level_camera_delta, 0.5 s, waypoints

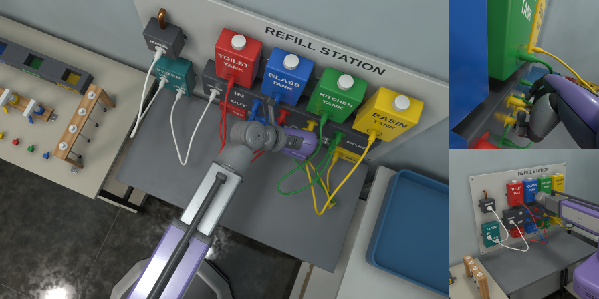R 224 978 300, 34 86 39, 90 -19 -38, 10, tips 17 28 105, 17 68 105, 6 37 88, -9 31 78, -17 32 68. Base. Camera 2017, -1 97 25, 100 1 0

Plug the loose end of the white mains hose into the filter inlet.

R493494499500500501499t500501499i500499500m500500503r500500500l500501502 B500500500
